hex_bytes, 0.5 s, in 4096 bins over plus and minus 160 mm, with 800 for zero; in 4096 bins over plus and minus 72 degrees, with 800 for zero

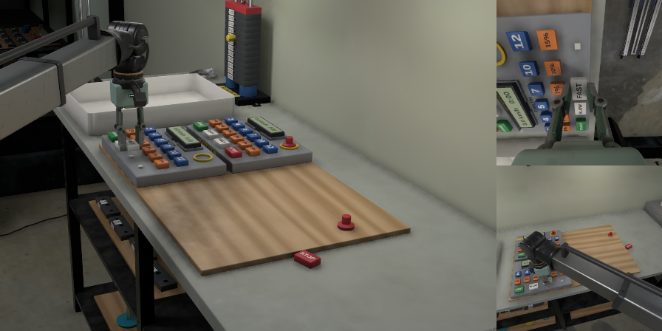R -247 536 1518, 0 100 1, -90 0 -43, 26. Base. Camera 618, 1 36 93, 100 -3 0

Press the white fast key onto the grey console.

7FF80091D800800800FFF800800800
